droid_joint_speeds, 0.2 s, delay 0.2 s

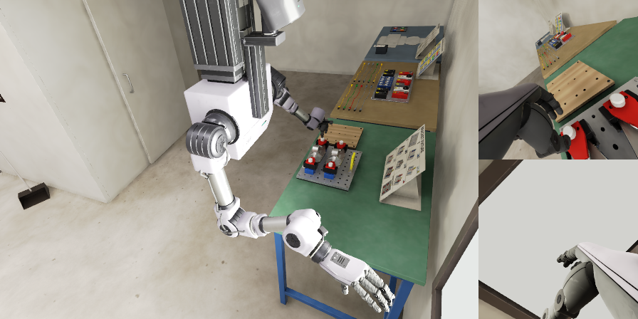R joints 0 0 120 -14 -52 5, 535 -313 405, 51 -19 -84, 85 -7 53, 96, tips 15 -12 123, 26 105 124, 5 106 125, -16 106 122, -40 102 103. L joints -34 52 57 17 -32 103, 108 803 134, 0 1 -100, 2 -100 -1, 38, tips 15 -21 124, 23 -73 125, 5 -74 125, -11 -40 66, -27 -37 60. Torso joints 767. Base. Camera 518 -744 1152, -47 65 -60, 86 49 -13

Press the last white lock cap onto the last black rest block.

[0.00, 0.00, 0.00, 0.00, 0.00, 0.00, 0.00, 0.000, 0.000, 0.000, 0.000, 0.000, 0.000, 0.000, 0.000, 0.000, 0.000, 0.000, 0.000, 0.000, 0.000, 0.000, -0.31, 0.62, 0.37, 0.76, -0.45, 0.40, 0.61, 0.000, 0.000, 0.000, 0.000, 0.000, 0.000, 0.000, 0.000, 0.000, 0.000, 0.000, 0.000, 0.000, 0.000, 0.000, 0.000, 0.000, 0.000, 0.00]
